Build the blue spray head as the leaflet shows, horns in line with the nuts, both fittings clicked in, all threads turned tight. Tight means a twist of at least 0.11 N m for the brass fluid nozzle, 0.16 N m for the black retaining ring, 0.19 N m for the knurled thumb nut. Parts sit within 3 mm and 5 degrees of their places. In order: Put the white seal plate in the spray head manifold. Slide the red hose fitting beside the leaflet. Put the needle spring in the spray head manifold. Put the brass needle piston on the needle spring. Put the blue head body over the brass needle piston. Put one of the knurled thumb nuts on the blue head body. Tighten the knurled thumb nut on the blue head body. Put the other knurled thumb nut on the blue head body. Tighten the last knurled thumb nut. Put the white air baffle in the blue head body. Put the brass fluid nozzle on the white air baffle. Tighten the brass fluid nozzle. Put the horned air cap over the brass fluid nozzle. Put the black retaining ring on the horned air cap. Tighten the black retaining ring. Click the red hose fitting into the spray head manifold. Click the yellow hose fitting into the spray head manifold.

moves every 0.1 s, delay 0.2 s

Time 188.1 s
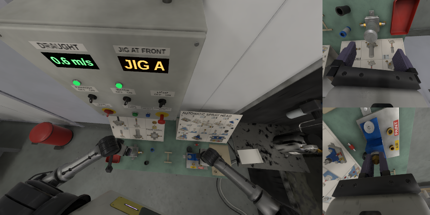C564 R569711253500600500477500403017e614630194 L440676263500600500405500532094e371636220

R499500501500554500500
R499500502500555500500
R499500502500556500500
R499500502500548500500
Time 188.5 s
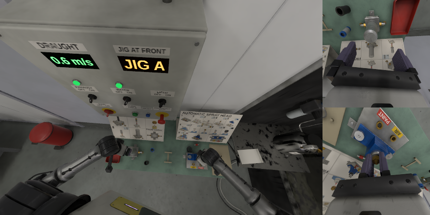C564 R572708259500600500422500437017e615631197 L444673269500600500405500531094e375633225

R499500502500533500500
R500500502500522500500
R500500502500519500500
R500500502500518500500
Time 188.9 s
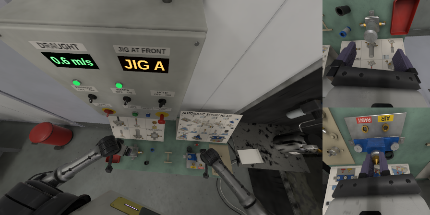C564 R572708259500600500400500499017e609637191 L444673269500600500405500531094e375633226

R500500502500518500500
R500500502500517500500
R500500502500515500500
R500500502500514500500
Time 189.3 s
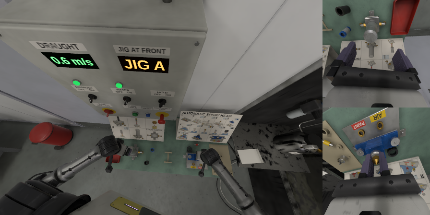C564 R572708259500600500403500525017e606639189 L444673269500600500405500531094e375633225

R500500502500514500500
R500500502500512500500
R500500502500508500500
R500500502500505500500
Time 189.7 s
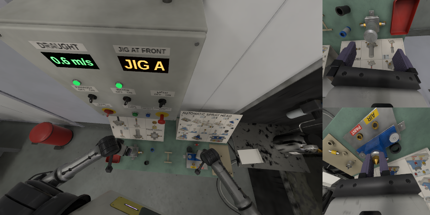C564 R572708259500600500411500546017e604641187 L444673269500600500405500531094e375633225

R500500502500504500500
R500500502500504500500
R500500502500504500500e501500501
R500500502500505500500
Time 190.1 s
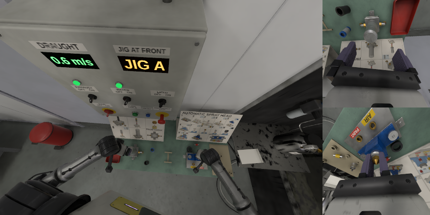C564 R572708259500600500416500554017e602642187 L444673269500600500405500531094e375633225

R500500502500505500500
R500500502501504500500
R500500502501504500500
R500500502500504500500
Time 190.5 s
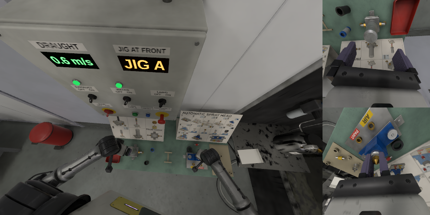C564 R572708259500600500420500560017e602642186 L444673269500600500405500531094e375633225

R500500502500504500500
R500500502500507500500
R500500502501511500500
R500500502501511500500
